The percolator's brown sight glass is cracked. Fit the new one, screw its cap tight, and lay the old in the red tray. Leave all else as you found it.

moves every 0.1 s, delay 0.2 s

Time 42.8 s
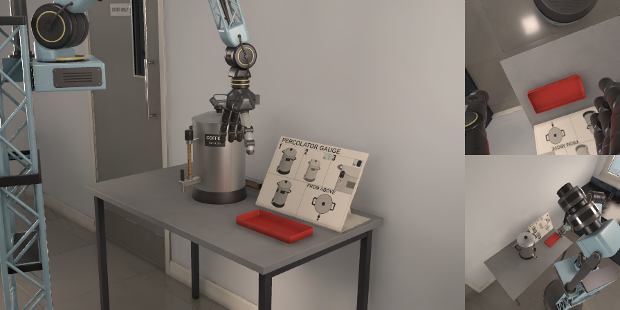C514 R505602700500600500468500595152t500408676i530590678m500590678r470590678e459428685

hold
R500499500t500503500i500497500m500497500r500497500
R500498500t500507500i500493500m500493500r500493500
Rt500510500i500490500m500490500r500490500
Rt500510499i500490499m500490499r500490499
Rt500509499i500490499m500490499r500490499
Rt500507500i500490500m500490500r500490500
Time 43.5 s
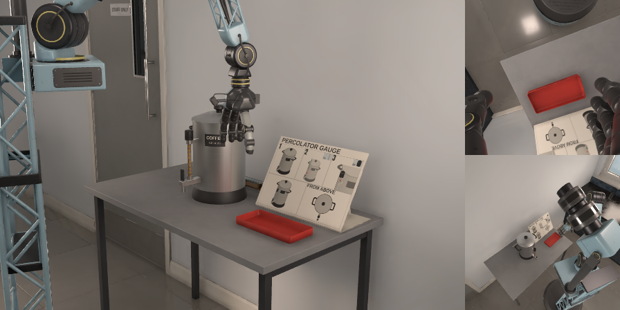C514 R505601700500600500468500595144t500415677i530582679m500582679r470582679e459428685

Rt500506500i500490500m500490500r500490500
Rt500507500i500490500m500490500r500490500
Rt500507500i500489500m500489500r500489500 B503500500
Rt500508499i500489500m500489500r500489500 B513500500
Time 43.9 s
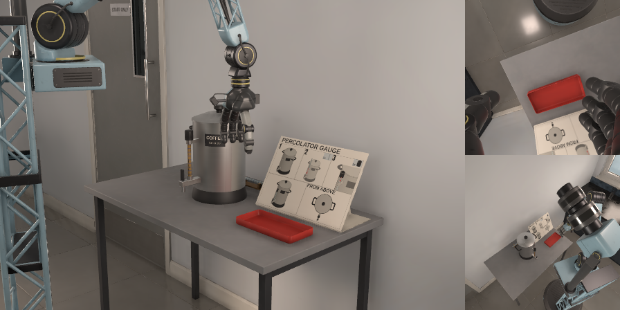C514 R505601700500600500468500595122t500424676i530569678m500569678r470569678e459428685

Rt500508499i500489500m500489500r500489500 B529500500
Rt500509500i500489500m500489500r500489500 B542500501
Rt500509500i500489500m500489500r500489500 B550500501
Rt500510500i500489500m500489500r500489500 B550500501
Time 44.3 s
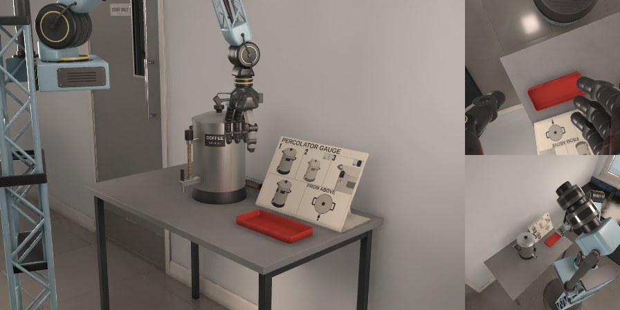C514 R510601702500600500468500595099t500433676i530556678m500556678r470556678e465428687

Rt500511500i500488500m500488500r500488500 B543500500
Rt500510500i500488500m500488500r500488500 B530500500
Rt500510500i500488500m500488500r500488500
Rt500511500i500489500m500489500r500489500
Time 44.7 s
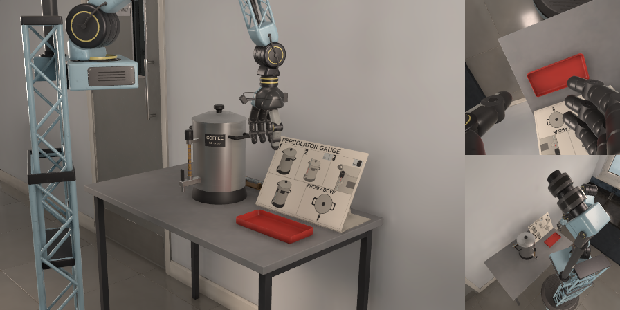C514 R528602708500600500468500595079t500442676i530544678m500544678r470544678e484428694

Rt500511500i500489500m500489500r500489500
Rt500512500i500495500m500495500r500495500
Rt500512500i500495500m500495500r500495500
Rt500512500
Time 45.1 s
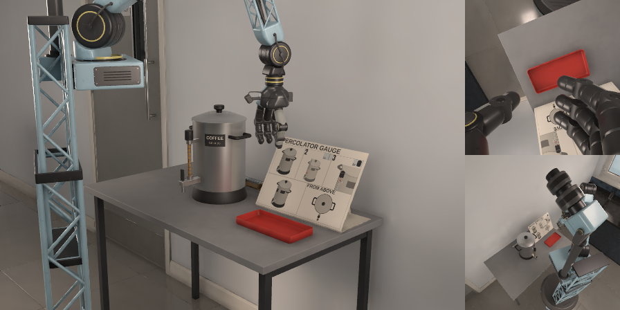C514 R532601710500600500468500595049t500456676i530528678m500528678r470528678e487428695

Rt500512500
Rt500506498i500496499m500496499r500496499
Rt500501500i500499500m500499500r500499500
Rt500502500
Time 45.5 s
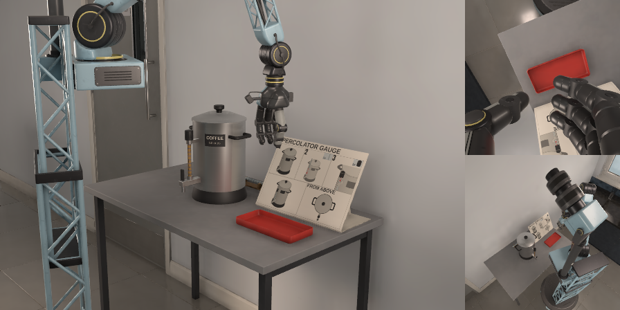C514 R533601710500600500468500595031t500470676i530524678m500524678r470524678e487428695

R499499503t500506499i500498500m500498500r500498500
R498495518500504500500t500514496i500493498m500493498r500493498
R497491535499508501500t500501500i500501500m500501500r500501500
R496488551499511501500
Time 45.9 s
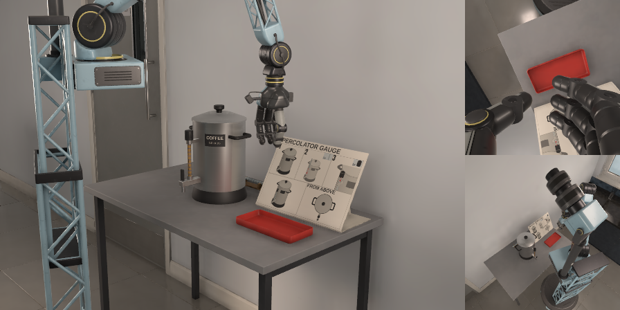C514 R533601710500600500468500595025t500474675i530522678m500522678r470522678e487428695

R495486560499513501500
R494486562498514501500
R494487562498514501500t500499501
R493489563499514501500
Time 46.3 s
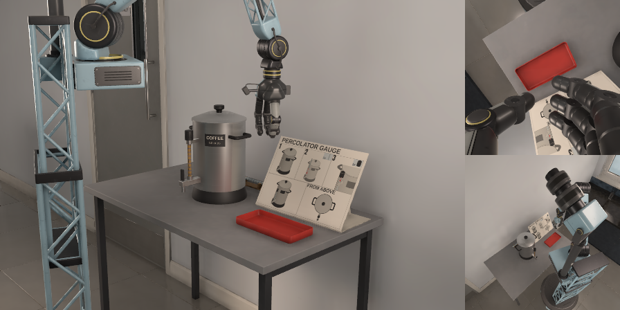C514 R531597726499600499480500598022t500477675i530522678m500522678r470522678e485424710

R494491563500513501500
R494492563500513500500
R494494563499512500500
R493495564499512500500
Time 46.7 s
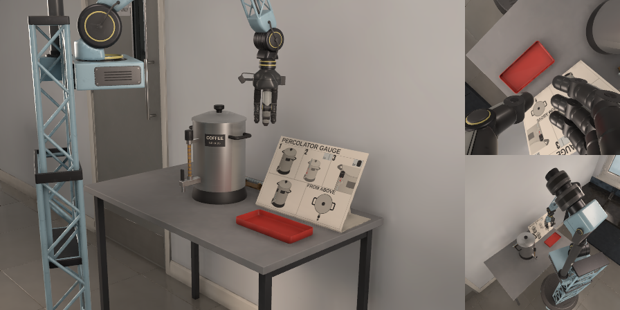C514 R528592757497600498504502600025t500475676i530523678m500523678r470523678e480423730

R493495564500512500500
R494495563500511500500
R493496563500511500500
R493497564500512500500
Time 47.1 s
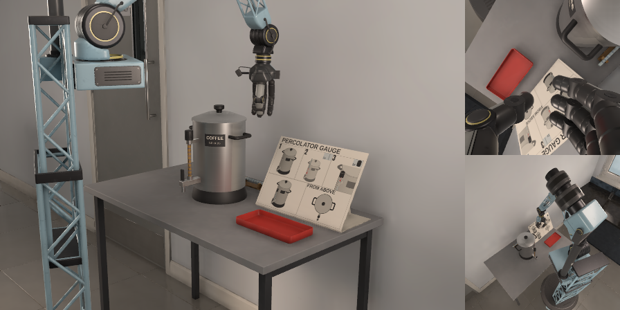C514 R526589785496600497522504597025t500475676i530523678m500523678r470523678e476425748

R493497563499513499500
R493498563499513499500
R492499563500513499500
R493500564500514499500
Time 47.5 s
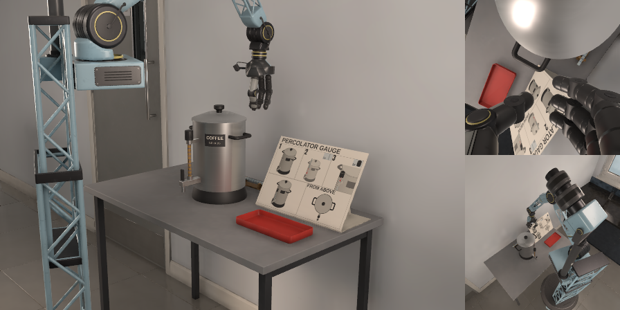C514 R523587812496600496540505592025t500475676i530523678m500523678r470523678e471430765

R493501563500515499500
R493503562500514499500
R493504559500513499500
R494504548500510499500
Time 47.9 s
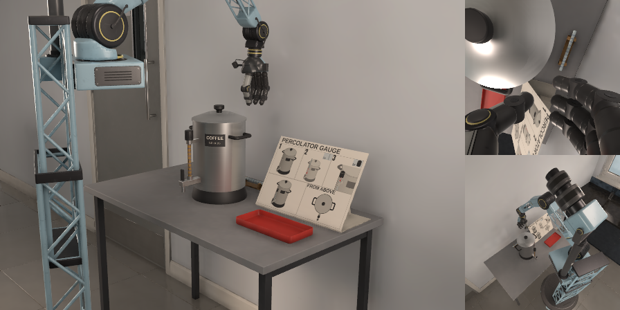C514 R520587836496600496556506583025t500475676i530523678m500523678r470523678e466439781

R496504534501506499500
R498502517
hold
hold
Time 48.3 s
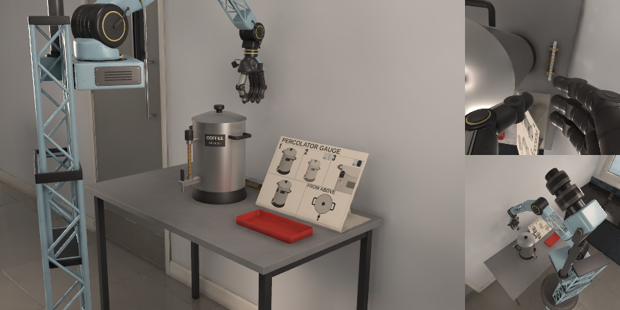C514 R517589859496600495570506572025t500475676i530523678m500523678r470523678e462449793

hold
R505512503500500500500
R510525507
R513539509500501500500e510535514
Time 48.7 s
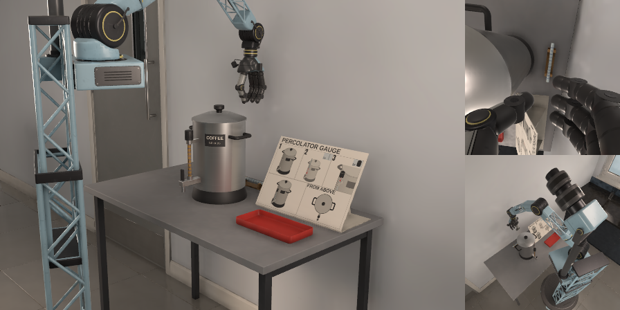C514 R517589862496600496570505571025t500475676i530523678m500523678r470523678e462450794

R512546508500501500500e510540515
R508550505500501500500
R505551502
R502552501501501499500
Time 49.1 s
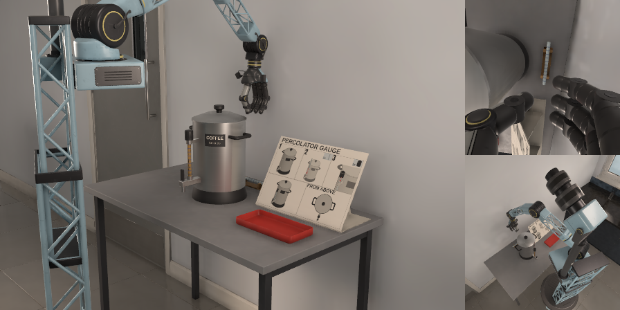C514 R522604865495600496571506570025t500475676i530523678m500523678r470523678e466464799

R501552500
R500552499500501500500
R500552499500502500500
R499553499
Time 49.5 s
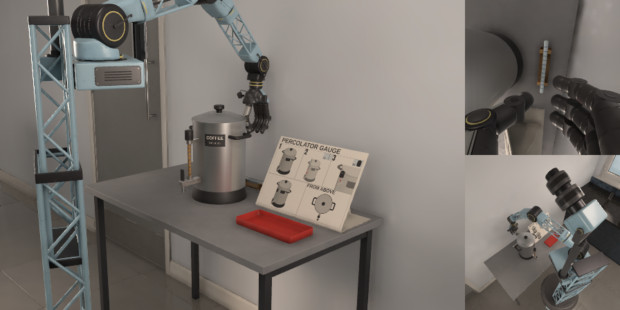C514 R523626866495600496572506569025t500475676i530523678m500523678r470523678e470481803

R498552498
R498550498501501500500
R499547498
R499538498
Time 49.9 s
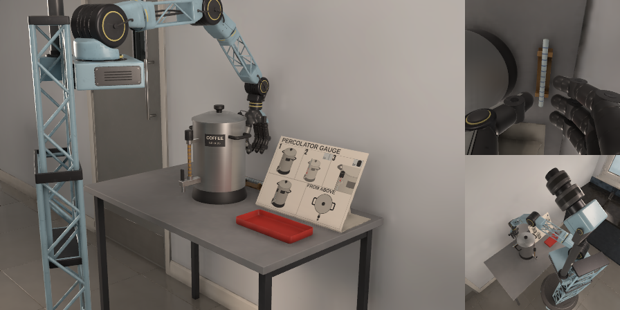C514 R523649866495600495573507568025t500475676i530523678m500523678r470523678e472501806

R499527499501501499500
R500513500
hold
hold
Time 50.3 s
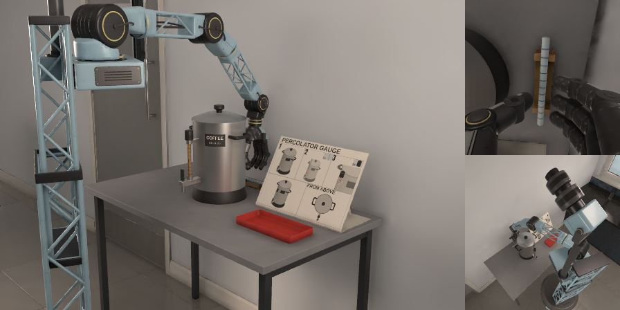C514 R522666865494600495574507567025t500475676i530523678m500523678r470523678e472516805

R500499500500500500500
hold
hold
R500511497
